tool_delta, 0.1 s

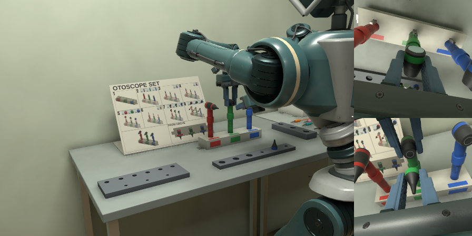R 243 281 1247, -42 40 82, 89 0 45, 21. L 209 277 1313, 0 100 0, 89 0 45, 28. Base. Camera 1248, -1 24 97, 100 5 0

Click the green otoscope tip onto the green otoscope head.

R509499506500510500479 L500500500500500500474 B500500500
